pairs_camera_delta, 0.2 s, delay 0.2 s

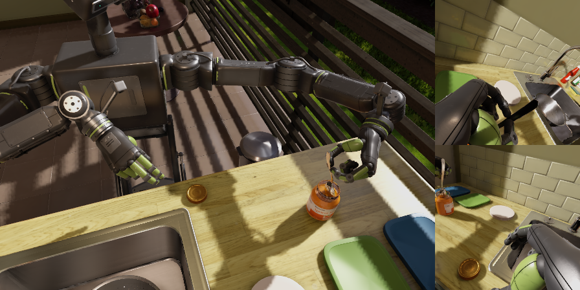R -165 56 721, 49 53 69, 48 50 -72, 74, tips 15 2 124, 24 91 125, 6 92 125, -10 40 66, -21 39 60. L 253 60 659, -88 41 23, -19 -75 63, 0, tips 18 -34 107, 20 -52 108, 7 -44 68, -10 -42 60, -21 -40 54. Camera 706, -1 -69 -73

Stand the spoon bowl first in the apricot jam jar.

R: position x=+0 y=+0 z=+0 grip=-1 thumb thumb_x=+0 thumb_y=+0 thumb_z=+0 index index_x=+0 index_y=+0 index_z=+0 middle middle_x=+0 middle_y=+1 middle_z=+0 ring ring_x=+0 ring_y=+0 ring_z=+0 little little_x=+0 little_y=+0 little_z=+0 | L: position x=+6 y=+28 z=+30 rotation rx=+0.0 ry=+0.1 rz=-0.1 thumb thumb_x=+0 thumb_y=-2 thumb_z=-2 index index_x=+0 index_y=+4 index_z=-2 middle middle_x=+0 middle_y=+0 middle_z=+1 ring ring_x=+0 ring_y=+0 ring_z=+0 little little_x=+0 little_y=+0 little_z=+1
